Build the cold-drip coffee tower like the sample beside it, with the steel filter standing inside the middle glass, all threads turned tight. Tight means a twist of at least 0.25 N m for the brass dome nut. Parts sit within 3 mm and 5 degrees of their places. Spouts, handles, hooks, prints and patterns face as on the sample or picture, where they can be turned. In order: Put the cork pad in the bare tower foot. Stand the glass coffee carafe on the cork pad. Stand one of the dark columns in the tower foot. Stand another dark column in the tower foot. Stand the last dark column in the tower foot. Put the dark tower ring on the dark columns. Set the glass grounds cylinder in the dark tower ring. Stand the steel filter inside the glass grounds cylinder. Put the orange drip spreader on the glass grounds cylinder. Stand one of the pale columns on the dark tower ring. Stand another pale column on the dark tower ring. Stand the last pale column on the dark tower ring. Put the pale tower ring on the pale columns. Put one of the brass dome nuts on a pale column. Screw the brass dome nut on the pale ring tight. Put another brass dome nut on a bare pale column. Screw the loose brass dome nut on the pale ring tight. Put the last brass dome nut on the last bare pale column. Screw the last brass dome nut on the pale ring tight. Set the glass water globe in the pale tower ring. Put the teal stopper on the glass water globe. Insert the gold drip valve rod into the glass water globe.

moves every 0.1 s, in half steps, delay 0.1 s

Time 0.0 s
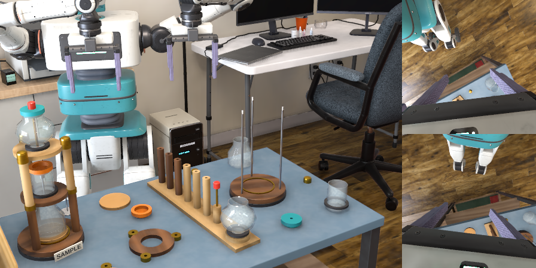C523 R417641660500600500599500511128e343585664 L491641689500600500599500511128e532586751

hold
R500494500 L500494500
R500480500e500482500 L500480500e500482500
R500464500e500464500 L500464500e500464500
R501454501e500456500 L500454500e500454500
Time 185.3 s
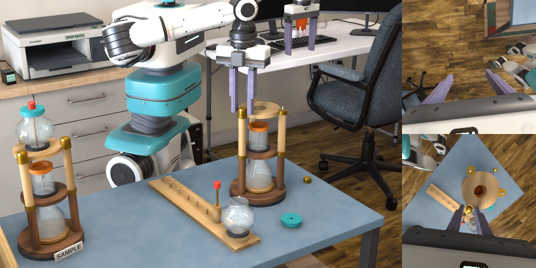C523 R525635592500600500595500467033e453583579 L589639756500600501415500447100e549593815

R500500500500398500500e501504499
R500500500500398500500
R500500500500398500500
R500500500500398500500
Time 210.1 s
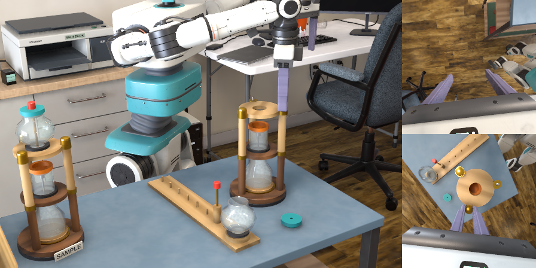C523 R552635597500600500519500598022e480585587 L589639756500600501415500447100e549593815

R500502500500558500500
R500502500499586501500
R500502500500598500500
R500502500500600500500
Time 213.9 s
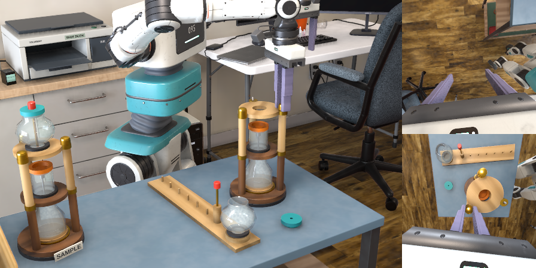C523 R552635597500600500463500593023e477569593 L589639756500600501415500447100e549593815

hold
hold
R500500500500492500500
R500500500500480500500
R500500500500456500500
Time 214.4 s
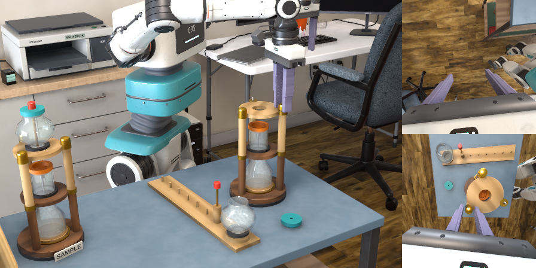C523 R552635597500600500461500592033e477569592 L589639756500600501415500447100e549593815

R500500500500424500500
R500500500500404500500
R500500500500400500500
R500500500500398500500
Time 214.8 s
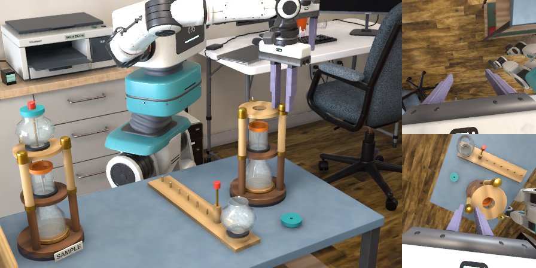C523 R552635597500600500421500561033e477572591 L588639756500600501415500447100e549593815

R500500500500398500500e503506497
R501500499500398500500
R500500500500398500500
R500500500500398500500
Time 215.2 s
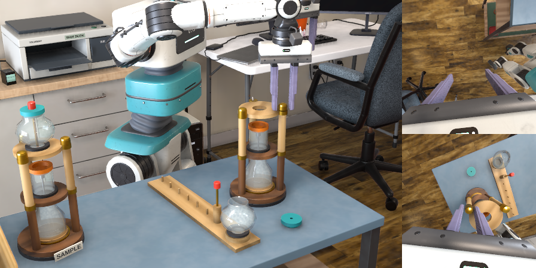C523 R552635597500600500401500488033e477574590 L588639756500600501415500447100e549593815

R500500500500398500500
R500500500500398500500
R500500500500398500500
R500500500500398500500e499504499
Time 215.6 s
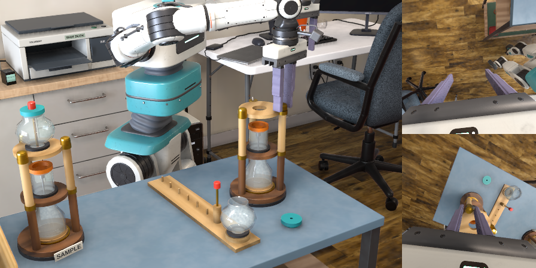C523 R552635597500600500438500421033e478577589 L588639756500600501415500447100e549593815

R499500499500396500500
R500498500500396500500
R500500500500398500500
R500500500500398500500
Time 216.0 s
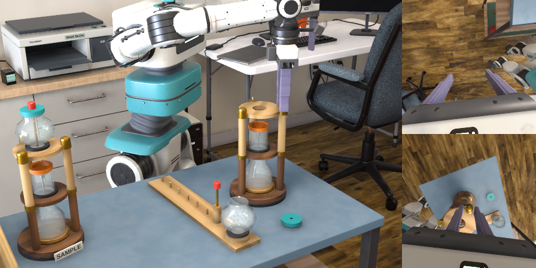C523 R552635597499600500512500401033e479579589 L588639756500600501415500447100e549593815

R500502500500398500500
R500500500500398500500
R500500500500398500500e500502500
R500500500501398501500
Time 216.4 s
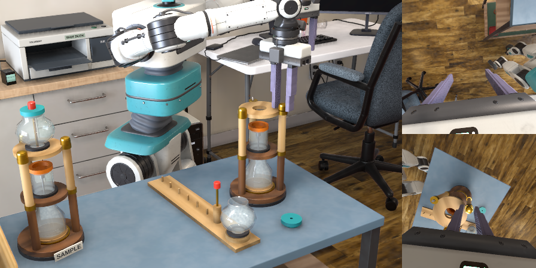C523 R552635597500600500579500438033e479581588 L589639756500600501415500447100e549593815

R500500500500398500500
R500500500500398500500
R500500500500398500500
R500500500500396500500
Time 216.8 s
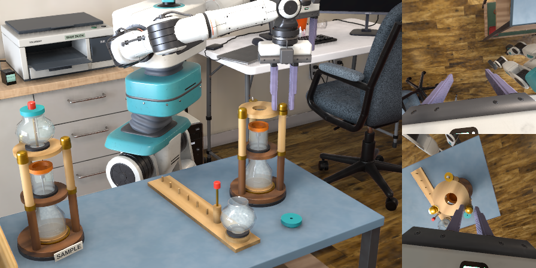C523 R552635597500600500599500511033e479583587 L589639756500600501415500447100e549593815

R500500500500396500500e501502499
R500500500500398500500
R500500500500398500500
R500500500499408501500
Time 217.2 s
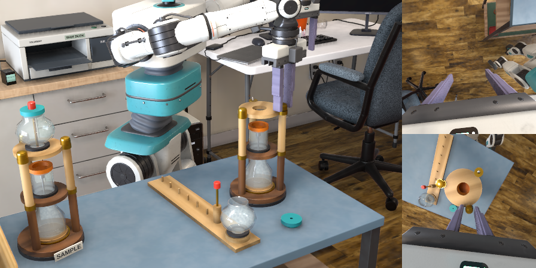C523 R552635597500600500562500578033e479584587 L589639756500600501415500447100e549593815

R500500500499424501500
R501500501500448500500
R500500500500478500500
hold
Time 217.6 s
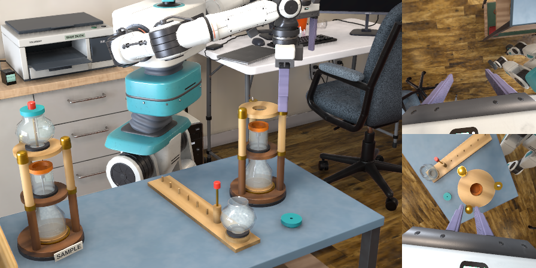C523 R552635597500600500509500600033e480585587 L589639756500600501415500447100e549593815

hold
R500500500500500500467
hold
hold
hold
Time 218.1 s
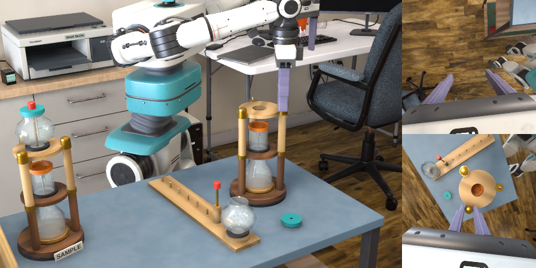C523 R552635597500600500507500600023e480585587 L588639756500600501415500447100e549593815

hold
hold
R500500500500508500500
R500502500500520500500
R500502500500544500500
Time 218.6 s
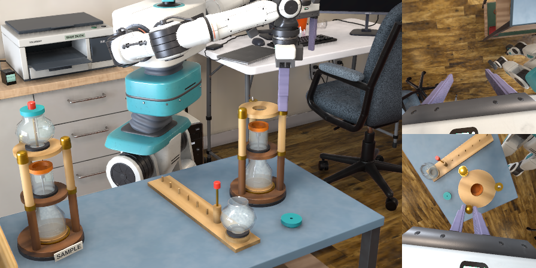C523 R552635597500600500512500599022e480585587 L589639756500600501415500447100e549593815

R500502500500574500500e496490501
R500502500500594500500
R500502500500600500500
R500502500500600500500
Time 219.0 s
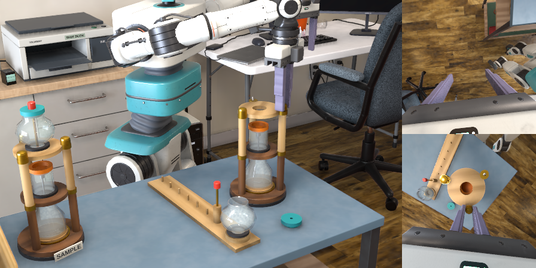C523 R552635597500600500565500576022e480584587 L588639756500600501415500447100e549593815

R500502500500602500500
R500502500500602500500
R499502499500600500500e497488503
R499502499500600500500
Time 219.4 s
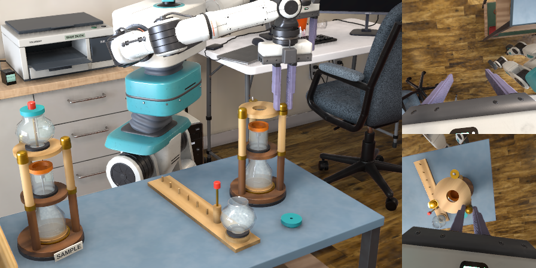C523 R552635597500600500600500510022e479583587 L588639756500600501415500447100e549593815

R499502499500602500500
R499502499500602500500
R499502499500602500500
R499502499500602500500
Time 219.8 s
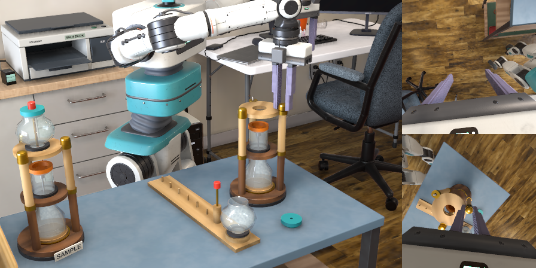C523 R552635597500600500578500437022e479581588 L589639756500600501415500447100e549593815

R499502499500600500500e497488503
R499502499499600501500
R499502499499602501500
R499502499500602500500
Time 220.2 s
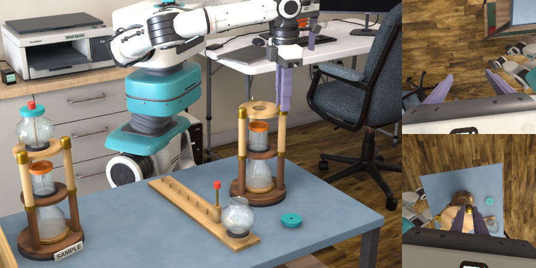C523 R552635597500600500512500401022e478579588 L589639756500600501415500447100e549593815

R497502500500602500500
R499502501500602500500e499486504
R499502501500600500500
R499502501500600500500
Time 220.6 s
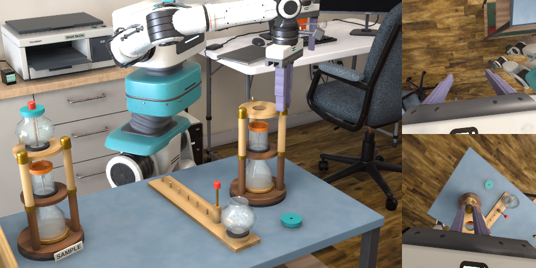C523 R552635597500600500439500421022e478577589 L589639756500600501415500447100e549593815

R499502501501602501500
R499502501501602501500
R500502500500600500500e497486506
R500502500500600500500
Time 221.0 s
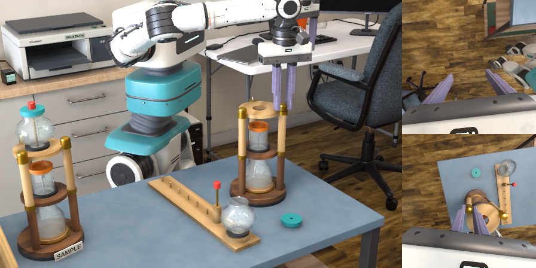C523 R552635597500600500401500486022e478575590 L589639756500600501415500447100e549593815

R500502500500600500500
R500502500500602500500
R500502500500602500500
R500502500500592500500
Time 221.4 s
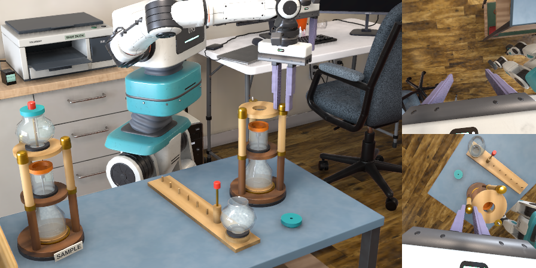C523 R552635597500600500419500559022e477572591 L588639756500600501415500447100e549593815

R500500500500576500500e497484508
R500500500500550500500
R500500500500522500500
hold
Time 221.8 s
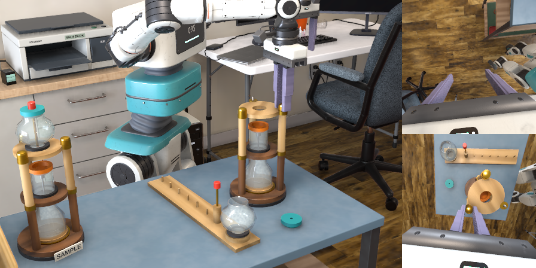C523 R552635597500600500456500590022e477570592 L588639756500600501415500447100e549593815

hold
R500500500500500500510
hold
hold
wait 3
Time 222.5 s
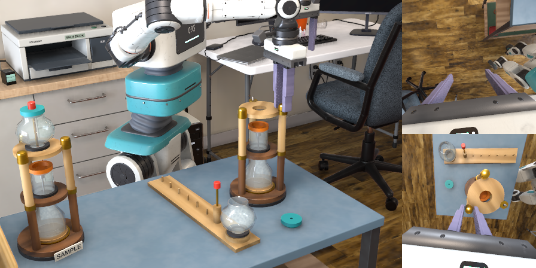C523 R552635597500600500457500590032e477569592 L589639756500600501415500447100e549593815

R500500500500496500500
R500500500500486500500
R500500500500470500500
R500500500500440500500
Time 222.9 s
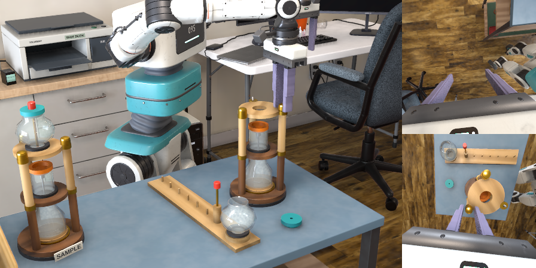C523 R552635597500600500453500588032e477570592 L589639756500600501415500447100e549593815

R500500500500412500500
R500500500500400500500
R500500500500398500500
R500500500500398500500
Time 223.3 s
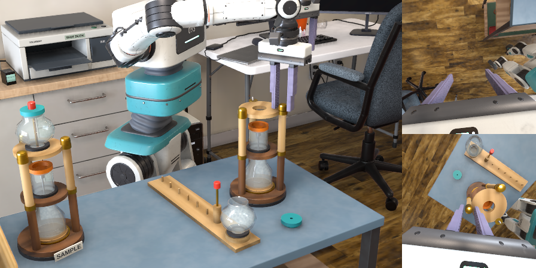C523 R552635597500600500411500546032e477572591 L589639756500600501415500447100e549593815

R500500500500398500500
R500500500500398500500e500506497
R501500499500398500500
R501500501500398500500
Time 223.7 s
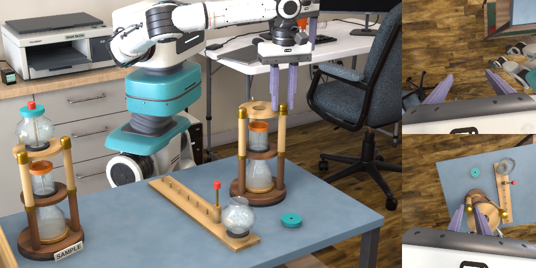C523 R552635597500600500404500471032e477575590 L589639756500600501415500447100e549593815

R500500500500398500500
R500500500500398500500
R500500500500398500500
R499500499500398500500e500506497
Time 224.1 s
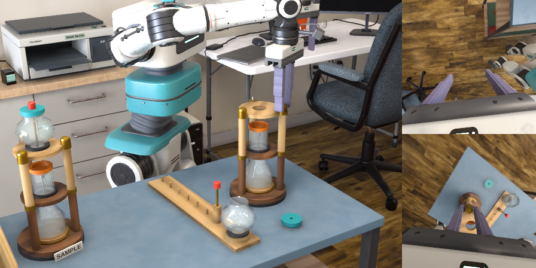C523 R552635597500600500453500412032e478578589 L589639756500600501415500447100e549593815

R500500500500398500500
R500500500500398500500
R500500500500396500500
R500500500500396500500
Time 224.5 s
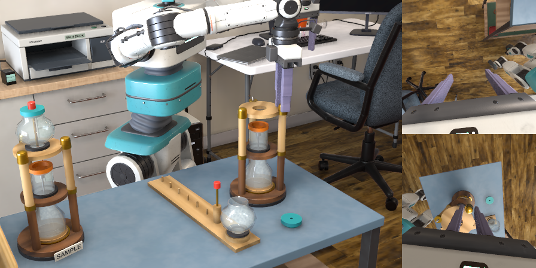C523 R552635597500600500528500404032e478579588 L588639756500600501415500447100e549593815

R500500500500398500500
R500500500500398500500e503502500
R500500500500398500500
R501500501500398500500
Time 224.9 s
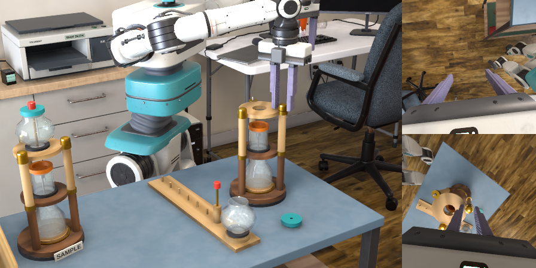C523 R552635597500600500588500453032e479581588 L588639756500600501415500447100e549593815

R500502500499398501500
R500500500499398501500
R499500501501398501500
R500500500500398500500e499502499
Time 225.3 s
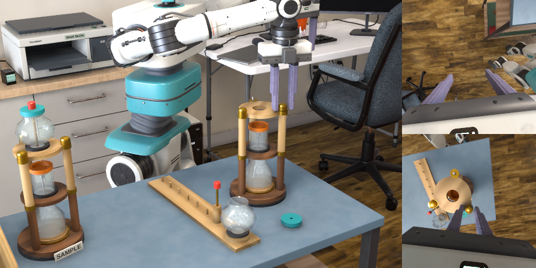C523 R552635597500600499596500528032e479583587 L589639756500600501415500447100e549593815

R501500499500398500500
R500498500500396500500
R500500500500400500500
R500502500500416500500
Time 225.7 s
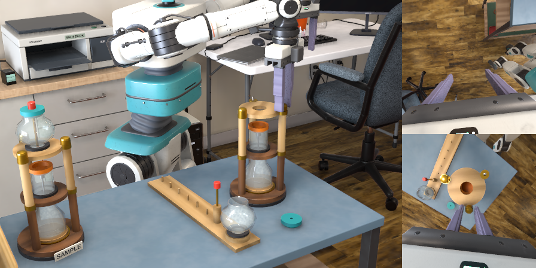C523 R552634597500600500548500588032e479584587 L589639756500600501415500447100e549593815

R500500500500434500500
R500500500500464500500
R500500500500488500500
hold
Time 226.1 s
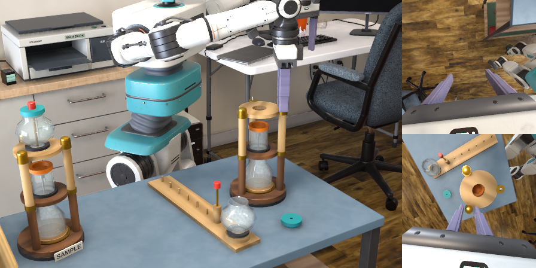C523 R552635597500600500501500600032e480586587 L588639756500600501415500447100e549593815

R500500500500502500468
hold
hold
hold
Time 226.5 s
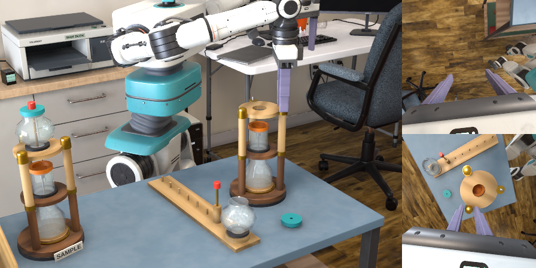C523 R552635597500600500500500600023e480586587 L588639756500600501415500447100e549593815

hold
R500500500500512500500
R500500500500530500500
R500502500500560500500e499490501
